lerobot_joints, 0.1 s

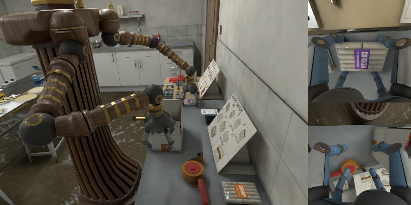R joints 86 69 -101 127 78 -84 -2, 483 -325 962, 0 26 -97, 70 69 18, 104, tips 0 -62 179, 62 0 179, 0 62 179, -62 0 179. L joints 64 79 -122 88 79 -58 -106, 624 478 778, 0 0 -100, 72 69 -1, 146, tips 0 86 180, 81 8 179, -6 -80 179, -81 -6 179. Torso joints 412. Base. Camera 629 -1102 1544, -18 88 -43, 98 17 -7
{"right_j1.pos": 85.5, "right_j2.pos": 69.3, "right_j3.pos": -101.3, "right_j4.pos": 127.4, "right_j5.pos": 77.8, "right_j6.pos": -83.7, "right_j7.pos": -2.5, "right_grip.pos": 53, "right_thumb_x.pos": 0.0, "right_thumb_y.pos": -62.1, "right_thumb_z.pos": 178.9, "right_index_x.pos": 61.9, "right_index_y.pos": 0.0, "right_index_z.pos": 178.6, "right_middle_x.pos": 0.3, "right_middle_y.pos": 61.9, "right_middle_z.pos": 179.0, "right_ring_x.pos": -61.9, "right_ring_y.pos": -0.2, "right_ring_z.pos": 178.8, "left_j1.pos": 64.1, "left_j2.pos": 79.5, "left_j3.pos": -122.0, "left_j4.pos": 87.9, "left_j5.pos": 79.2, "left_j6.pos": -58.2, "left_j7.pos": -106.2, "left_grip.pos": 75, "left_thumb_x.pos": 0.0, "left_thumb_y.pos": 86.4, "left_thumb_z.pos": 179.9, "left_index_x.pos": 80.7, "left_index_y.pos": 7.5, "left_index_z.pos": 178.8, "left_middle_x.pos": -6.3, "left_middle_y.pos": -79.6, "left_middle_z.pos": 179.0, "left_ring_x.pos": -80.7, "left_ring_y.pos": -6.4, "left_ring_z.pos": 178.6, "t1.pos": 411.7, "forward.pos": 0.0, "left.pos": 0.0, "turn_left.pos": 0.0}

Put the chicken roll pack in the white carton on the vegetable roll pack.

{"right_j1.pos": 85.4, "right_j2.pos": 69.4, "right_j3.pos": -101.2, "right_j4.pos": 127.4, "right_j5.pos": 77.8, "right_j6.pos": -83.7, "right_j7.pos": -2.4, "right_grip.pos": 53, "right_thumb_x.pos": 0.0, "right_thumb_y.pos": -61.9, "right_thumb_z.pos": 178.8, "right_index_x.pos": 61.7, "right_index_y.pos": 0.0, "right_index_z.pos": 178.7, "right_middle_x.pos": 0.3, "right_middle_y.pos": 61.9, "right_middle_z.pos": 178.9, "right_ring_x.pos": -61.7, "right_ring_y.pos": -0.2, "right_ring_z.pos": 178.7, "left_j1.pos": 64.0, "left_j2.pos": 79.5, "left_j3.pos": -122.1, "left_j4.pos": 88.0, "left_j5.pos": 78.9, "left_j6.pos": -58.2, "left_j7.pos": -106.0, "left_grip.pos": 67, "left_thumb_x.pos": 0.0, "left_thumb_y.pos": 56.3, "left_thumb_z.pos": 178.3, "left_index_x.pos": 34.3, "left_index_y.pos": -4.5, "left_index_z.pos": 171.8, "left_middle_x.pos": 4.3, "left_middle_y.pos": -35.6, "left_middle_z.pos": 172.0, "left_ring_x.pos": -33.7, "left_ring_y.pos": 5.6, "left_ring_z.pos": 171.6, "t1.pos": 411.4, "forward.pos": 0.2, "left.pos": 0.0, "turn_left.pos": 0.0}
